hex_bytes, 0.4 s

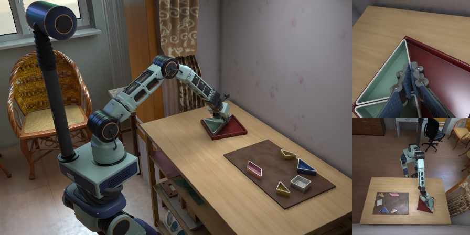R 236 968 1768, 33 74 58, 87 1 -50, 2. Base. Camera 1009, -2 47 88, 100 5 0

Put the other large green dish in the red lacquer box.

7FC8018077F98037FCDED800800800
